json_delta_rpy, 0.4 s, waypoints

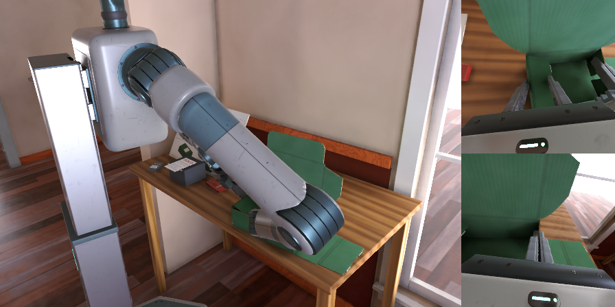R 509 -279 49, 90 17 -41, 19 -98 0, 2. L 396 -90 71, 54 -1 -84, 28 -94 20, 52. Base. Camera -185 -1005 729, 44 80 -41, 87 -50 -4

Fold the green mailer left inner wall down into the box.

{"right": {"position": {"x": 0.6, "y": -0.8, "z": -1.5}, "rotation": {"roll": 0.6, "pitch": -0.7, "yaw": 0.1}, "grip": 0.00}, "left": {"position": {"x": -3.0, "y": 8.5, "z": -18.8}, "rotation": {"roll": 8.3, "pitch": -1.2, "yaw": 0.5}, "grip": 0.39}, "base": {"forward": 0.2, "left": -0.2, "turn_left": 0.0}}
